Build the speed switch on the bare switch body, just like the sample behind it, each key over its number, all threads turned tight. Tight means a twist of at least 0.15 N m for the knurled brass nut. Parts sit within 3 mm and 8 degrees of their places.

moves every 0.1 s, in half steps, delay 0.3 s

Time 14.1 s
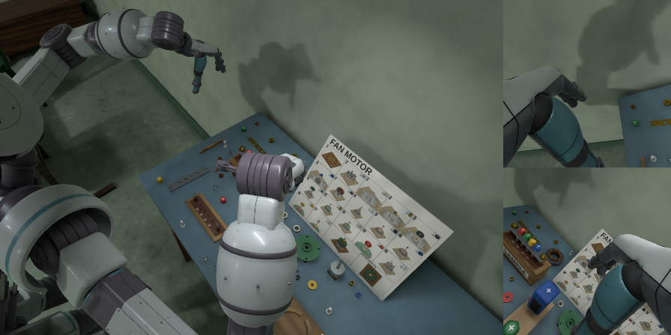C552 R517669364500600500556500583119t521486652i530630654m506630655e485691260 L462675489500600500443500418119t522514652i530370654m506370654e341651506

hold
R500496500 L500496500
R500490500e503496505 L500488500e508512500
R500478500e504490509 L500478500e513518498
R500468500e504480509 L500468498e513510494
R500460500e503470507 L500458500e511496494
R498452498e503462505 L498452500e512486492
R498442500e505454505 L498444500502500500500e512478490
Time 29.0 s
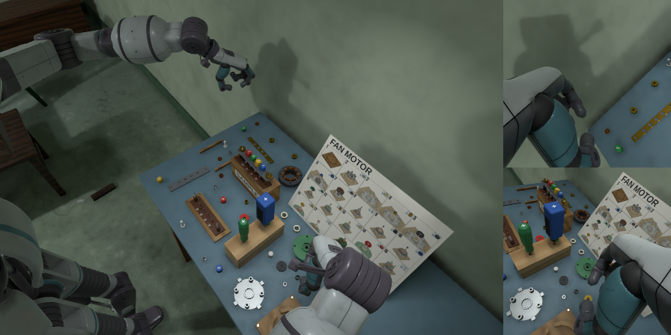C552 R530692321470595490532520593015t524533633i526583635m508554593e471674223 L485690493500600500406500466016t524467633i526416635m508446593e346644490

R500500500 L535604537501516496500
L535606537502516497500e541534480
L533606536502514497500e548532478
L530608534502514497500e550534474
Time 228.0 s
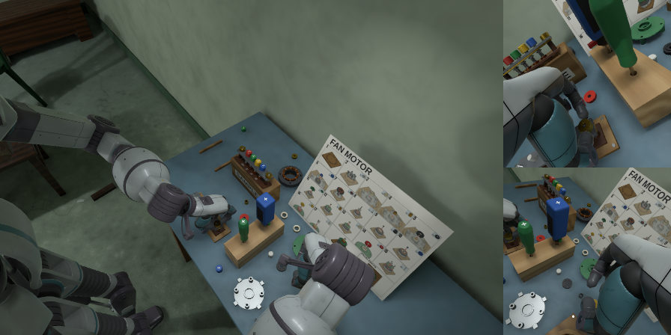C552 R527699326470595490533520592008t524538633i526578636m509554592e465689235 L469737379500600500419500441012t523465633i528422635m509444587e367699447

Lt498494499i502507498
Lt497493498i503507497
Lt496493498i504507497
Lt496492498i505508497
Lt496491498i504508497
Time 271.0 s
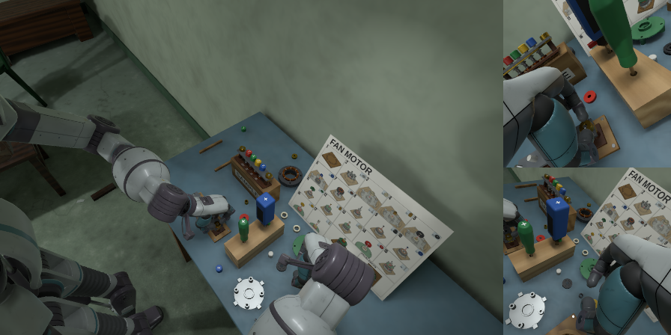C552 R527699326470595490533520592008t524538633i526578636m509554592e465689235 L469737379500600500419500441006t524462633i527426635m509444587e367699447

Lt496493498i504507497
Lt496492498i504508497
Lt497492499
Lt498492499i501508498
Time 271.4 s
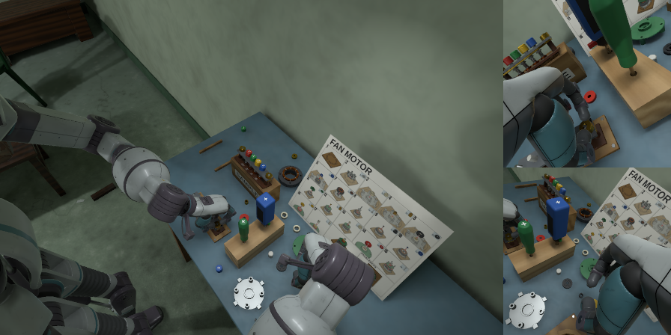C552 R527699326470595490533520592008t524538633i526578636m509554592e465689235 L469737379500600500419500441005t520460633i531427635m509444587e367699447

Lt496498500i502502500
Lt495501500i503499500
Lt496503500i503496500
Lt500505500i501495500
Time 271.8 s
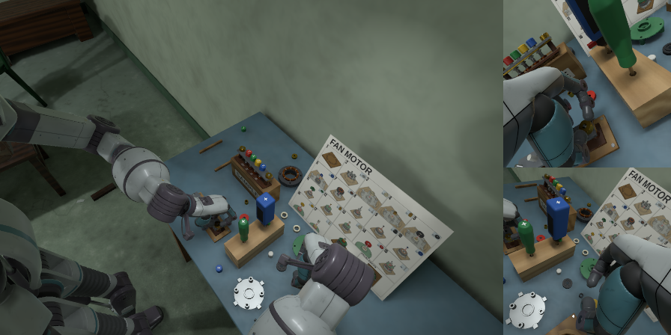C552 R527699326470595490533520592008t524538633i526578636m509554592e465689235 L469737379500600500419500441000t513458633i537430635m509444587e367699447

Lt506505500i495494500
Lt512505500i490494500
Lt513504500i489496500
Lt509501499i492500499
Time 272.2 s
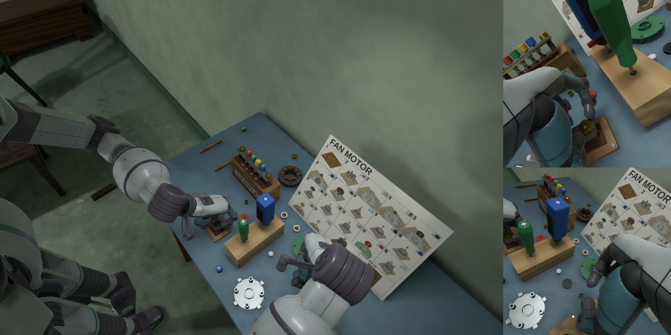C552 R527699326470595490533520592008t524538633i526578636m509554592e465689235 L469737379500600500419500441005t510461633i540427635m509444587e367699447

Lt504497499i496505499
Lt501493499i499508498
Lt500493499i501508498
Lt499495499
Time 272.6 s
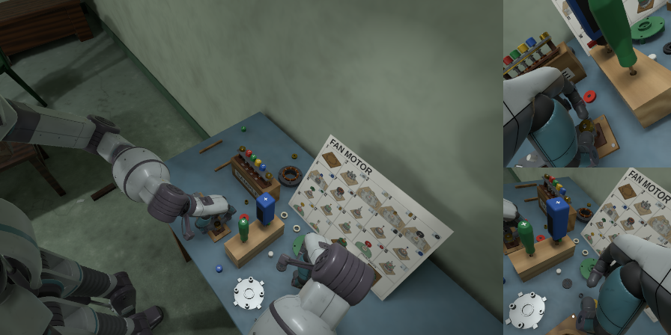C552 R527699326470595490533520592008t524538633i526578636m509554592e465689235 L469737379500600500419500441011t524464633i528422635m509444587e367699447

Lt498495499i502506498
Lt497495499i503506498
Lt496494499i504507498
Lt495493498i504508497
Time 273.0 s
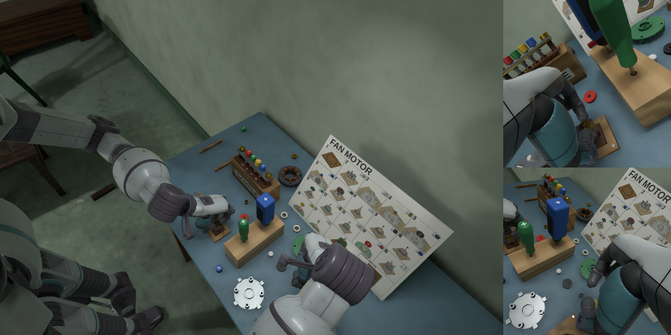C552 R527699326470595490533520592008t524538633i526578636m509554592e465689235 L469737379500600500419500441006t524461633i527426635m509444587e367699447

Lt496492498i504508497
Lt496492498i503508497
Lt498492498i502508497
Lt497498500i503503500
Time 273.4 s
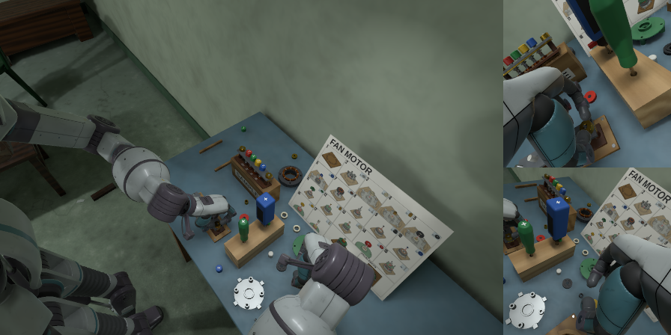C552 R527699326470595490533520592008t524538633i526578636m509554592e465689235 L469737379500600500419500441005t518460634i533427635m509444587e367699447

Lt497500500i503500500
Lt496503500i503497500
Lt498504500i502496500
Lt503505500i497495500
